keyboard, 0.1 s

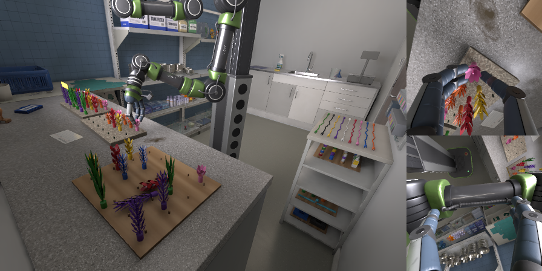R -243 -226 1255, 0 100 0, -91 0 -42, 126, tips 0 -75 146, 12 74 147, -12 74 147. L -282 335 792, -2 100 2, -23 1 -97, 20, tips 0 19 146, 12 -19 147, -12 -18 146. Base. Camera 1324, 3 45 89, 100 -6 0

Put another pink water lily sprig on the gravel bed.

L> z3 thumb 0 2 0 index 0 -1 0 middle 0 -2 0
